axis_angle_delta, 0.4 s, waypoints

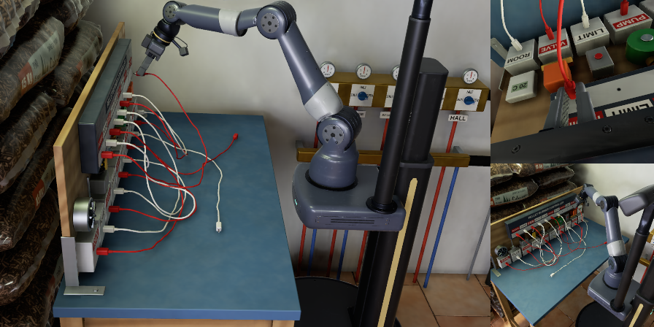R 671 -266 253, 50 1 -87, -1 100 0, 13. Base. Camera 448 1558 900, -7 -88 -47, -100 4 6

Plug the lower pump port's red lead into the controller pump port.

position: 1.4 0.1 0.0; rotation: 0.03 1.00 0.04 0.4; gripper: 0.0
base: 0.0 0.0 0.0
